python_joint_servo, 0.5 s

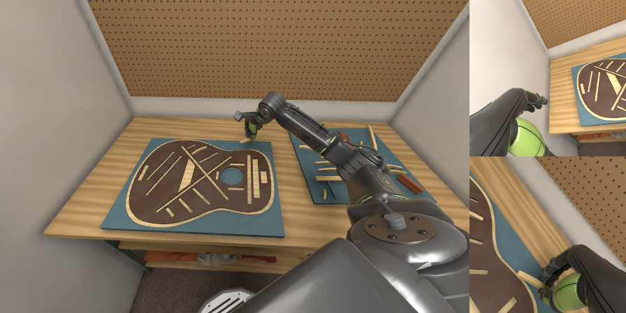R joints 43 53 -33 94 43 -78 34, 557 -372 965, -2 -1 -100, 98 -18 -2, 4, tips 15 36 125, 24 55 125, 6 56 125, -10 42 58, -22 41 53. L joints -2 118 36 109 121 -71 29, 389 283 1287, -5 -16 -99, -99 17 2, 96, tips 15 12 123, 21 -106 124, 4 -106 125, -13 -107 122, -28 -104 102. Torso joints 461. Base. Head -29 46. Camera 92 -39 1433, 61 -33 -72, -48 -88 0
right.servo_j([0.759, 0.918, -0.579, 1.647, 0.756, -1.354, 0.585])
right.gripper.move(0.004)
right.move_thumb(0.015, 0.036, 0.125)
right.move_index(0.024, 0.055, 0.125)
right.move_middle(0.006, 0.056, 0.125)
right.move_ring(-0.010, 0.042, 0.058)
right.move_little(-0.022, 0.041, 0.053)
left.servo_j([-0.039, 2.065, 0.622, 1.909, 2.113, -1.242, 0.507])
left.gripper.move(0.096)
left.move_thumb(0.015, 0.012, 0.123)
left.move_index(0.021, -0.106, 0.124)
left.move_middle(0.004, -0.106, 0.125)
left.move_ring(-0.013, -0.107, 0.122)
left.move_little(-0.028, -0.104, 0.102)
torso.move(0.461)
base.move(0.000, 0.000, 0.000)
head.move(-0.500, 0.798)

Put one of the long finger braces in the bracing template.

right.servo_j([0.879, 0.680, -0.693, 1.590, 0.693, -1.392, 0.513])
right.gripper.move(0.000)
right.move_thumb(0.016, 0.045, 0.122)
right.move_index(0.023, 0.051, 0.125)
right.move_middle(0.006, 0.052, 0.124)
right.move_little(-0.021, 0.040, 0.053)
head.move(-0.498, 0.797)
